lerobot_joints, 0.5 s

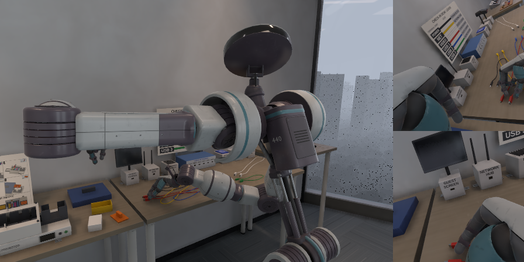R joints 41 9 -54 110 -10 -66 99, 616 226 834, 23 69 -68, 94 -35 -3, 9, tips 21 38 153, 23 79 155, 9 55 93. L joints 55 95 -35 108 126 -50 -52, 593 487 1090, 14 -10 -98, -60 78 -17, 9, tips 21 -38 153, 24 -79 155, 8 -54 93. Torso joints 480. Base. Camera -573 737 1425, 81 -55 -18, -56 -83 0
{"right_j1.pos": 41.4, "right_j2.pos": 9.5, "right_j3.pos": -54.2, "right_j4.pos": 109.8, "right_j5.pos": -10.0, "right_j6.pos": -65.8, "right_j7.pos": 98.6, "right_grip.pos": 7, "right_thumb_x.pos": 21.2, "right_thumb_y.pos": 37.5, "right_thumb_z.pos": 153.1, "right_index_x.pos": 23.5, "right_index_y.pos": 78.6, "right_index_z.pos": 155.0, "right_middle_x.pos": 8.6, "right_middle_y.pos": 54.5, "right_middle_z.pos": 93.0, "left_j1.pos": 55.0, "left_j2.pos": 95.0, "left_j3.pos": -35.1, "left_j4.pos": 107.6, "left_j5.pos": 126.1, "left_j6.pos": -49.6, "left_j7.pos": -51.9, "left_grip.pos": 7, "left_thumb_x.pos": 21.1, "left_thumb_y.pos": -37.6, "left_thumb_z.pos": 153.3, "left_index_x.pos": 23.6, "left_index_y.pos": -78.6, "left_index_z.pos": 154.9, "left_middle_x.pos": 8.4, "left_middle_y.pos": -54.5, "left_middle_z.pos": 92.7, "t1.pos": 480.4, "forward.pos": 0.0, "left.pos": 0.0, "turn_left.pos": 0.0}

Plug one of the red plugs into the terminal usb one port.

{"right_j1.pos": 41.1, "right_j2.pos": 9.5, "right_j3.pos": -54.2, "right_j4.pos": 109.6, "right_j5.pos": -10.3, "right_j6.pos": -65.3, "right_j7.pos": 98.7, "right_grip.pos": 8, "right_thumb_x.pos": 21.3, "right_thumb_y.pos": 37.1, "right_thumb_z.pos": 153.5, "right_index_x.pos": 23.6, "right_index_y.pos": 78.7, "right_index_z.pos": 154.4, "right_middle_x.pos": 8.5, "right_middle_y.pos": 54.8, "right_middle_z.pos": 93.4, "left_j1.pos": 55.0, "left_j2.pos": 95.0, "left_j3.pos": -35.1, "left_j4.pos": 107.6, "left_j5.pos": 126.1, "left_j6.pos": -49.6, "left_j7.pos": -51.9, "left_grip.pos": 7, "left_thumb_x.pos": 21.8, "left_thumb_y.pos": -37.0, "left_thumb_z.pos": 153.7, "left_index_x.pos": 23.7, "left_index_y.pos": -78.5, "left_index_z.pos": 155.3, "left_middle_x.pos": 8.4, "left_middle_y.pos": -54.5, "left_middle_z.pos": 92.6, "t1.pos": 480.4, "forward.pos": -0.2, "left.pos": -0.1, "turn_left.pos": 0.0}
